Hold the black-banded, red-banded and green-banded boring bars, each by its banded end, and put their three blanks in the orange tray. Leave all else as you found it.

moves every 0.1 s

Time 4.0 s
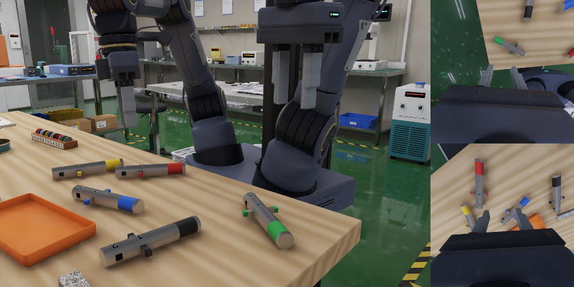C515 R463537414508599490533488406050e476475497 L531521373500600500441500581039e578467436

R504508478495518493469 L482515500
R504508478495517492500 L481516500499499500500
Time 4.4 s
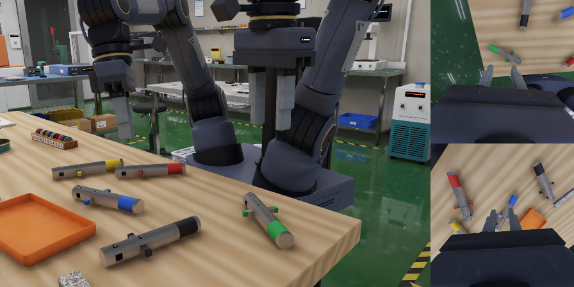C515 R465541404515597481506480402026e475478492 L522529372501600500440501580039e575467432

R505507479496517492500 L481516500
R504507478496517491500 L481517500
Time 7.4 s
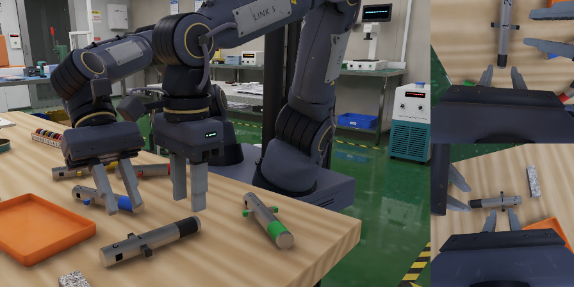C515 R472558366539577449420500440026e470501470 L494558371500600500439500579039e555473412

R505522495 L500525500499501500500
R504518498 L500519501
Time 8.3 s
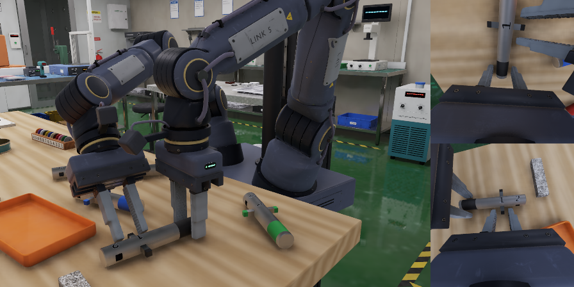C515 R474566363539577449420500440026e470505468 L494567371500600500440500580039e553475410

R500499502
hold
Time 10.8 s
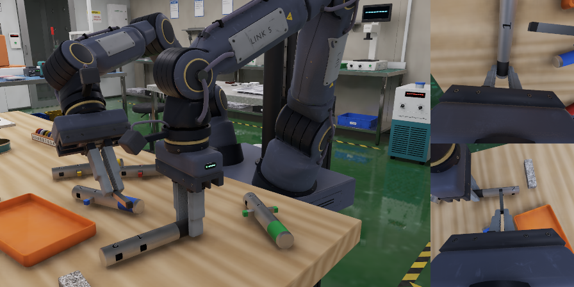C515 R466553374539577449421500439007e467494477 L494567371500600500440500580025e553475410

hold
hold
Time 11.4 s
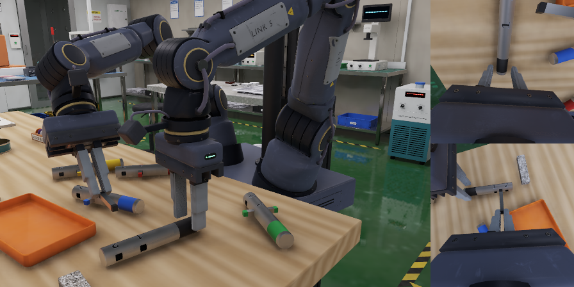C515 R459554373535578448417500444007e466495477 L494563371500600500440500580040e554474411

R452505497504511502500 L497475521500505500500
R449508497503512502500 L495482535500508500500
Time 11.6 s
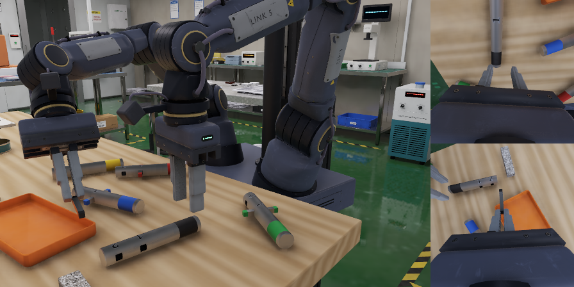C515 R448556372530580448413501451007e463499475 L493558377500600500444500583040e556473413

R454511497502512502500 L493490546500510500500
R469517498502508502500 L493495550500510500500
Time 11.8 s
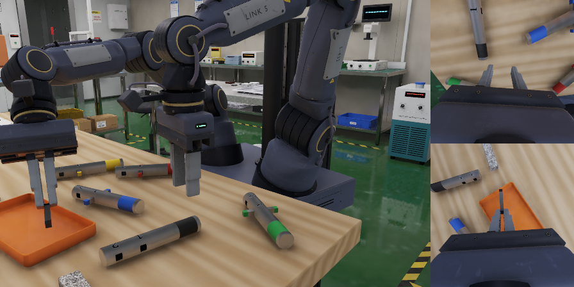C515 R440558372526581447410501457007e461504473 L492557384500600500449500586040e558471417

R484521499501504501500 L493496547500510500500
R494518500500502501500 L495497537500508500500
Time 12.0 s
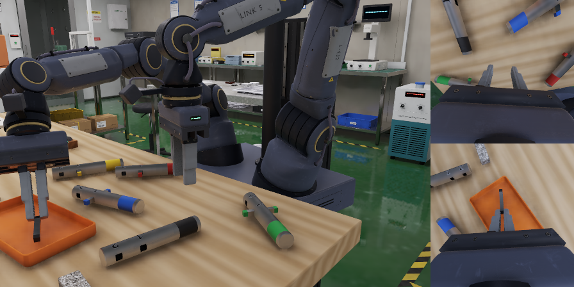C515 R436564371523582447408500461007e459508472 L490556397500600499457500590040e560470419

R499510501 L496498524500505500500
R500504501 L498499512
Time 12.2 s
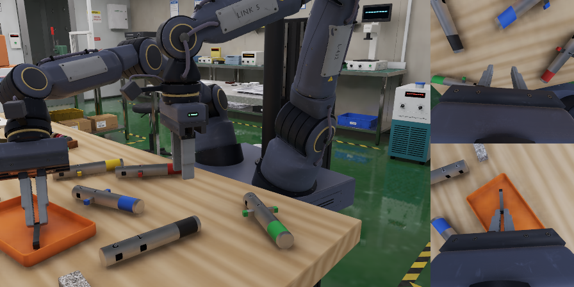C515 R436566371522582447408500461007e459508472 L489556401500600499459501591040e560469420

hold
hold
R501499502
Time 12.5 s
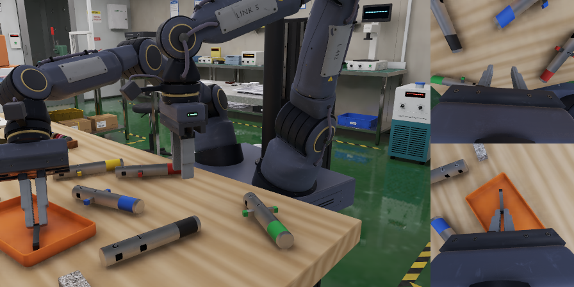C515 R436566371522582447408500461007e459508472 L489556401500600499459500591040e560469420

hold
hold
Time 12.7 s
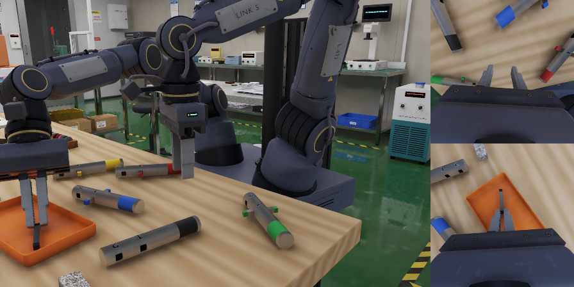C515 R436566371522582447408500461007e459508472 L489556401500600500459500591040e560469420

R500499501500500500519
hold
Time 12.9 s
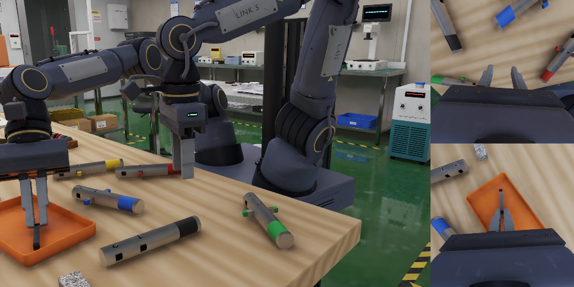C515 R436566371522582447408500461009e459508472 L489556401500600500459500591040e560469420

hold
hold
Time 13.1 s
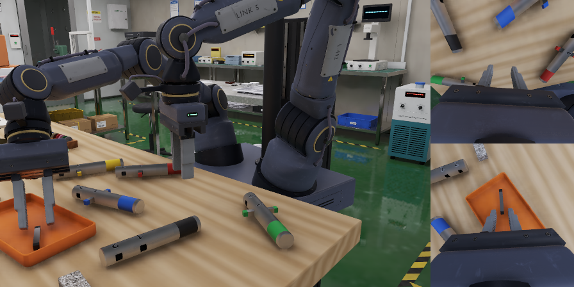C515 R436566371522582447408500461026e459508472 L489556401500600500459500591040e560469420

R501498502 L500499502
R501491502 L500499504500501500500
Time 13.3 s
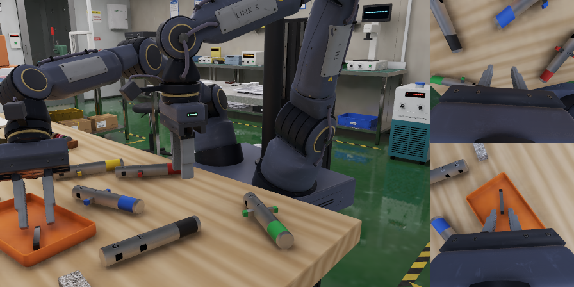C515 R436565371523582447408500461026e459508472 L489556401500600500459500591040e560469420

R501483503 L500499506
R504478511500501500500 L499499510500502500500
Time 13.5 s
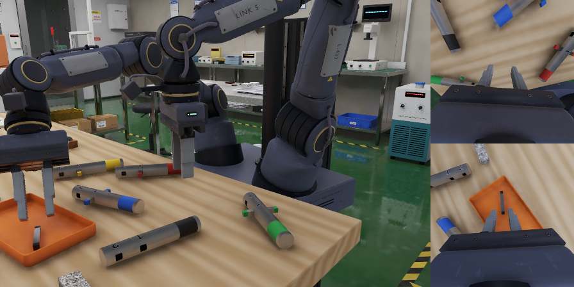C515 R436561372522582447408500461026e459507472 L489556402500600500460500592040e560469421

R507477521499502500500 L498498514500503500500
R511482533499503500500 L498498518500504500500
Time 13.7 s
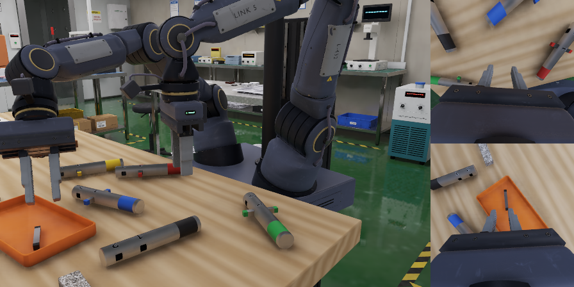C515 R438558376522582446407500462026e461499477 L489556404500600500462500593040e560469421

R514491542499504500500 L497498521500504500500
R517496548499505500500 L496498524500505500500
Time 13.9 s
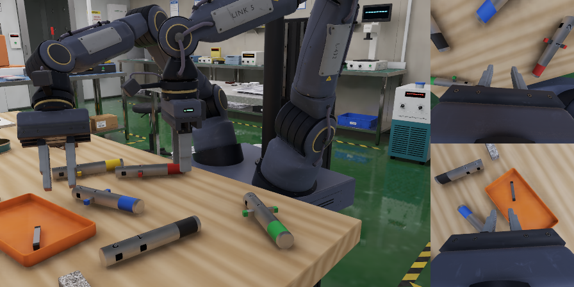C515 R442555387519581444406499466026e463489485 L488555410500600500466500594040e560469422

R517498551499505499500 L496498526500506500500
R518499552499505499500 L496498527500506500500
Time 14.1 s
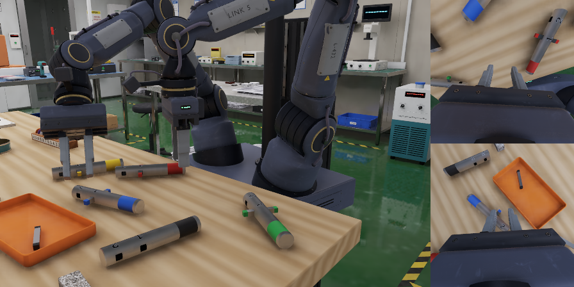C515 R445555398517580442405499470026e465480495 L487555416500600500471500596040e560469422

R518500551499505499500 L496498527500506500500
R518500551499504499500 L497498527500506500500
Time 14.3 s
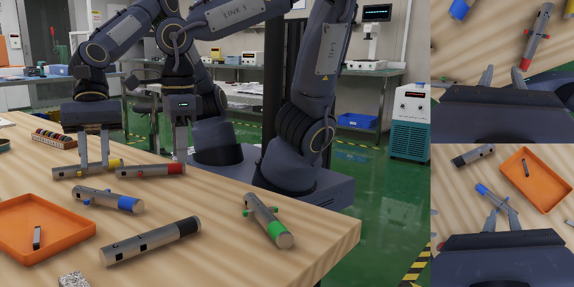C515 R449555408516579441404499474026e467474505 L486555421500600500475500597040e560468423

R518499551499504499500 L497498527500506500500
R518499551499505499500 L497498525500505500500
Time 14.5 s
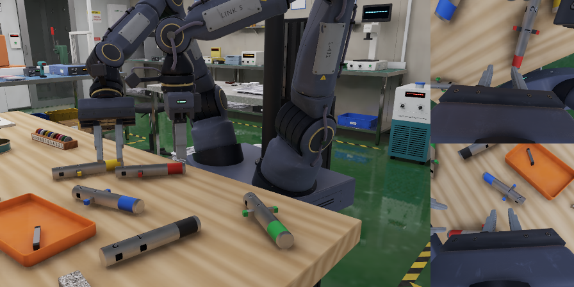C515 R453555419514578439403500477026e469470515 L486554427500600500479500598040e559468423

R518499550499505500500 L496498523500505500500
R517499549499504500500 L497499519500504500500
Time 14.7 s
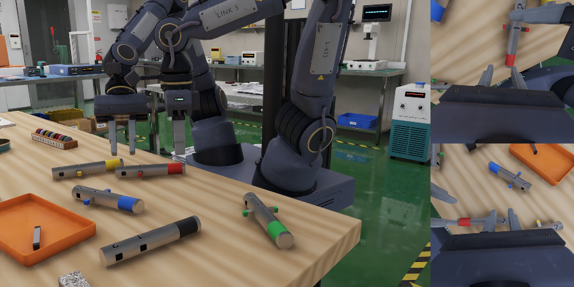C515 R457555430511577438402499481026e472467526 L485554432500600499483501598040e558468423

R516499545499504499500 L498499515500503500500
R512500535499503499500 L499499511
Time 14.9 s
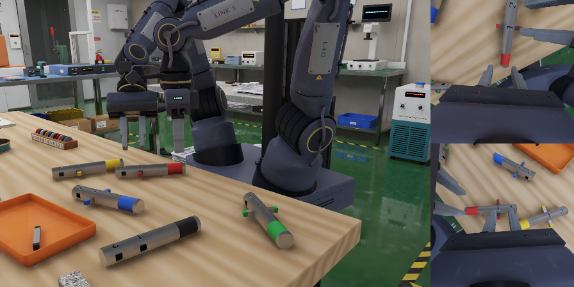C515 R460554439510577436401500484026e475465536 L484554435500600499484501599040e557468423

R509500524500502499500 L500499508500501500500
R505500511
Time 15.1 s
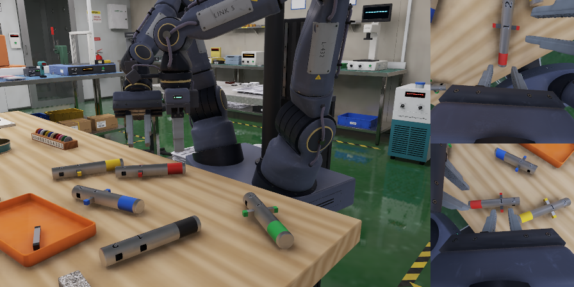C515 R462555443510576436401500485026e476465541 L484554436500600499485501599040e556468423

hold
R501499501500500500500
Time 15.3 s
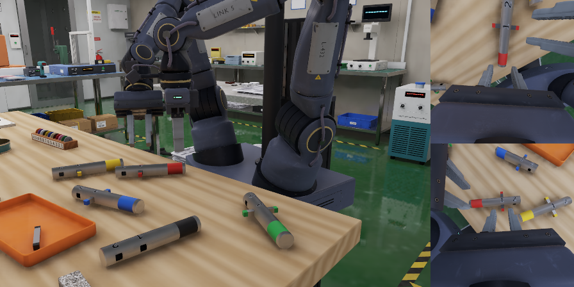C515 R462555444510577436401500485026e477465542 L484554436500600499485501599040e556468423

hold
hold
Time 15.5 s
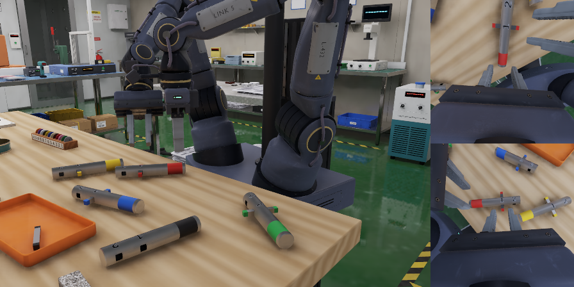C515 R462554444510576436401500485026e477465542 L484554436500600499485501599040e556468423

hold
R501500500
L501500500
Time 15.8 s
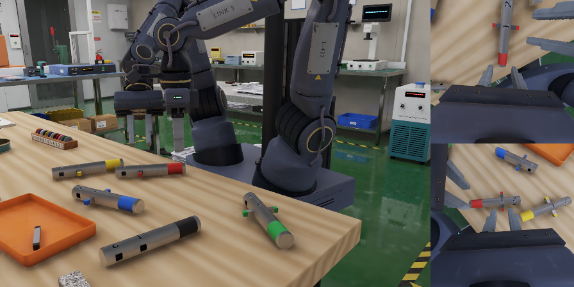C515 R462555444510576436401500485026e477465542 L484554436500600499485501599040e556468423

R501500500
hold
hold
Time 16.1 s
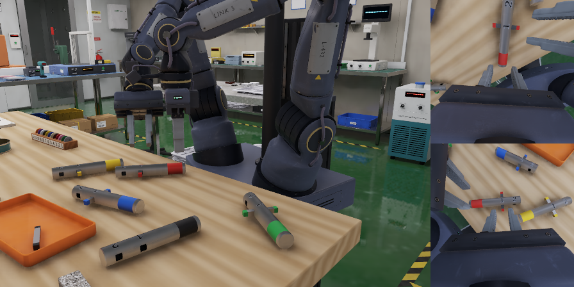C515 R462555444510576436401500485026e477465542 L484554436500600499485501599040e556468423

R502508496 L501510501501501501500
R503517492 L500522501
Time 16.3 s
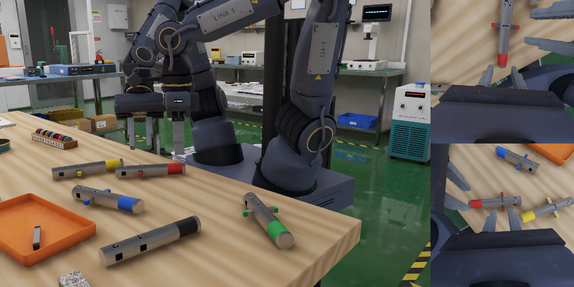C515 R463557442510576436401500485026e476465541 L484557436500600500486500599040e556468423

R502523491 L500527500
R501522493 L501526500
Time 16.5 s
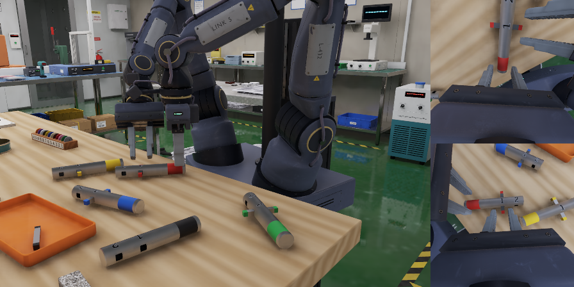C515 R463562440510577436401500485026e474466536 L484563436500600500486500599040e553469422

R501516495 L501519501
R502509497 L500511501
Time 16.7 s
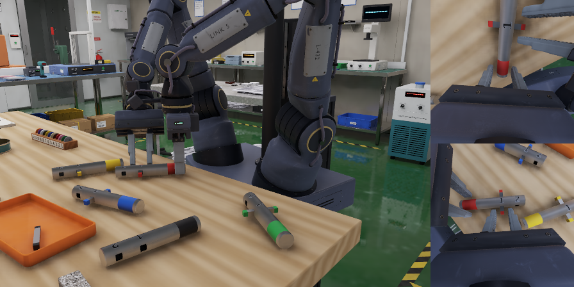C515 R463565439510576436401500485026e471467532 L484567436500600500486500599040e551469421

R502504499 L500504501
hold
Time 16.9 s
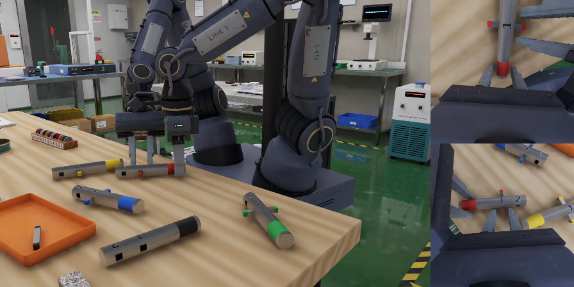C515 R463566439510576436401500485026e470467531 L484568436500600500486500599040e550469421

L501499500
R500499501
R500499501500500500474 L501499500500500500460
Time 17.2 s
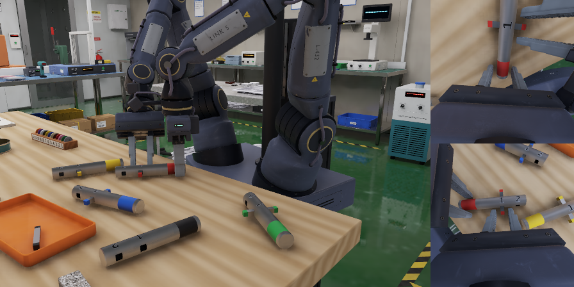C515 R463566439510576436401500485026e470467531 L484568436500600500486500599040e550469421

hold
hold
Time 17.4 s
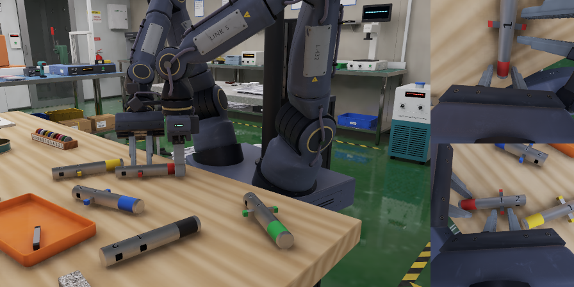C515 R463566439510576436401500485016e470467531 L484568435500600500486500599033e550469421

hold
hold
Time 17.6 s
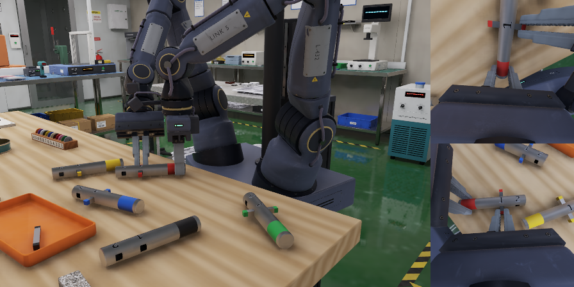C515 R463566439510576436401500485007e470467531 L484568436500600501486499599025e550469421

hold
R501499501
R501499504
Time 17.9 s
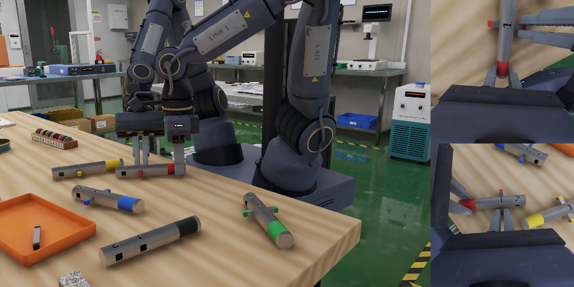C515 R463566439510576436401500485007e470467532 L484568436500600500486499599025e550469421

R500499509
R499499516
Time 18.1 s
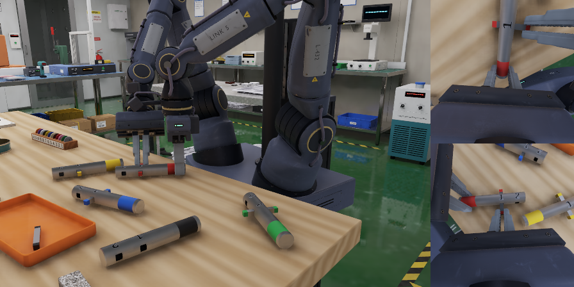C515 R462566441510576436401500485007e470467533 L484568436500600500486500599025e550469421

R498499520
R498500521500500500500
